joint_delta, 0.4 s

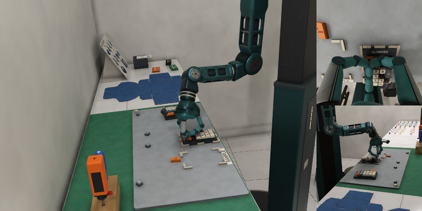R joints -62 -4 100 29 -68 132, 191 311 44, 0 0 -100, 27 -96 0, 3, tips 0 -11 136, 8 5 136, -8 5 136. Torso joints 791. Base. Camera -482 1188 663, 63 -67 -39, -75 -65 -9

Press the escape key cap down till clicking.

R500500487502511494501t500501500i501500500m499500500 B500500500
